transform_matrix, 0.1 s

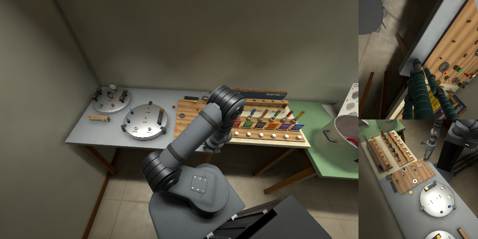R 308 -233 22, 30 -13 -94, 71 69 13, 36. Base. Head -28 51. Camera 7 133 832, 55 -30 -78, -47 -88 0
matrix: -0.634 0.711 0.304 0.308 0.711 0.691 -0.131 -0.233 -0.303 0.133 -0.944 0.022; gripper: 0.036
base: 0.000 0.000 0.000
head: -0.490 0.893

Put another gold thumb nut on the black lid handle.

matrix: -0.635 0.711 0.302 0.308 0.711 0.691 -0.131 -0.233 -0.302 0.132 -0.944 0.022; gripper: 0.026
